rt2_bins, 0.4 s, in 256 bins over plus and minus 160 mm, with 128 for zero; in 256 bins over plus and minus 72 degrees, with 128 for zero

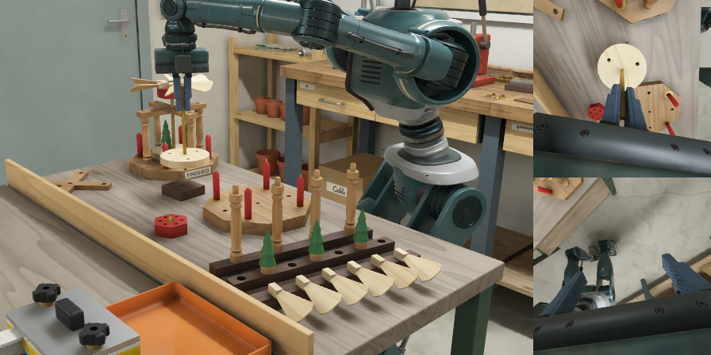R 304 -326 360, 0 0 -100, 0 -100 0, 110. L 576 67 207, 0 0 -100, -100 7 0, 8. Base. Camera 787 1428 500, -27 -91 -32, -96 28 1

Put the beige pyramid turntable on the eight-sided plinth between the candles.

0 128 128 128 128 128 128 0 79 191 157 129 128 168 255 128 128 128
